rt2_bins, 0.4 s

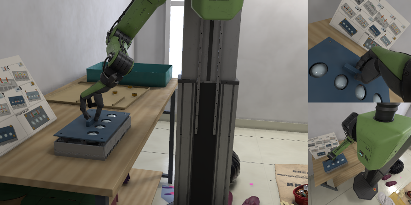R 259 -427 84, 1 1 -100, -14 -99 -1, 8, tips 15 33 124, 25 56 125, 7 57 125, -10 38 58. Base. Camera 1313 -131 461, -96 -7 -28, -8 100 2

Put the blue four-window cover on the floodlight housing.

0 128 128 125 129 128 128 255 128 128 128 128 128 128 128 128 128 128 128 128 128 128 128
